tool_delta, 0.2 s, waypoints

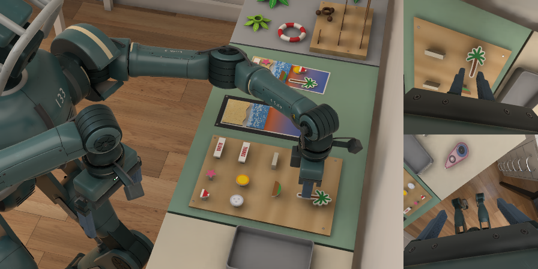R -172 976 708, 0 100 0, -60 0 -80, 110. L 216 1184 913, -1 100 1, -18 0 -98, 26. Base. Camera 1234, -1 74 67, 100 2 0

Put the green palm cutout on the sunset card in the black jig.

R500500500 L502503501499500500500 B500500500
